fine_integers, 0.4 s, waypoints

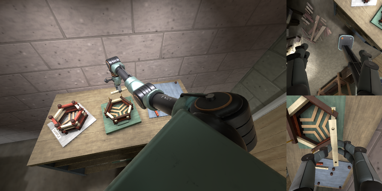R 643 -331 1056, -1 2 -100, 94 -35 -1, 9, tips 0 -13 145, 12 13 147, -12 14 147. L 380 353 1441, 0 0 -100, 0 -100 0, 126, tips 0 75 145, 12 -74 147, -12 -74 147. Base. Head -45 50. Camera 109 -53 1682, 45 -45 -77, -71 -71 0
64303,-33145,105599,-25685,-17770,-65,914,0,-1257,14499,1152,1335,14696,-1152,1399,14661,38038,35327,144073,31412,-3,-29,12610,0,7514,14544,1152,-7409,14653,-1151,-7409,14653,0,0,0,-7841,8741

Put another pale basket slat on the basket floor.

66939,-29700,104344,-26492,-16917,-95,0,0,1192,13093,1152,-855,13705,-1151,-679,13777,38019,35327,144076,31407,0,-25,12610,0,7514,14545,1152,-7409,14653,-1151,-7409,14653,15,9,2,-7818,8732
